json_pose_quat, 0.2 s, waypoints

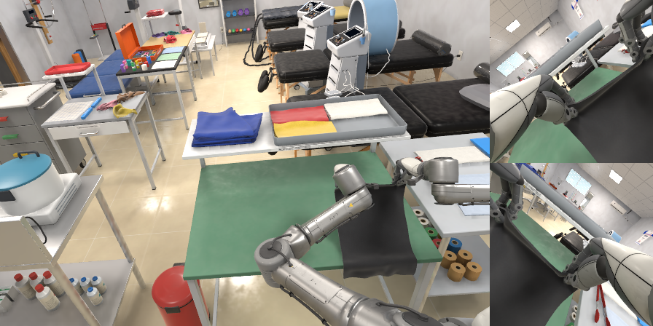R 748 -71 232, 28 3 -96, 95 11 28, 0, tips 18 45 134, 27 56 136, 6 60 133, -11 50 129. L 758 130 232, 28 -6 -96, -93 22 -29, 0, tips 19 -53 133, 24 -64 136, 6 -64 134, -11 -55 130. Base. Camera -148 493 1028, 82 0 -57, -7 -99 -10
{"right": {"position": [0.748, -0.071, 0.232], "rotation": [0.095, 0.659, 0.738, 0.106], "gripper": 0.000, "thumb": [0.018, 0.045, 0.134], "index": [0.027, 0.056, 0.136], "middle": [0.006, 0.060, 0.133], "ring": [-0.011, 0.050, 0.129]}, "left": {"position": [0.758, 0.130, 0.232], "rotation": [0.091, -0.614, 0.776, -0.112], "gripper": 0.000, "thumb": [0.019, -0.053, 0.133], "index": [0.024, -0.064, 0.136], "middle": [0.006, -0.064, 0.134], "ring": [-0.011, -0.055, 0.130]}, "base": [0.000, 0.000, 0.000]}

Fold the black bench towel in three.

{"right": {"position": [0.768, -0.073, 0.210], "rotation": [0.112, 0.656, 0.736, 0.124], "thumb": [0.023, 0.082, 0.115], "index": [0.019, 0.032, 0.125], "middle": [0.006, 0.056, 0.131]}, "left": {"position": [0.779, 0.130, 0.211], "rotation": [0.107, -0.612, 0.773, -0.130], "thumb": [0.023, -0.084, 0.115], "index": [0.022, -0.043, 0.127], "middle": [0.006, -0.057, 0.131], "ring": [-0.011, -0.056, 0.130]}}
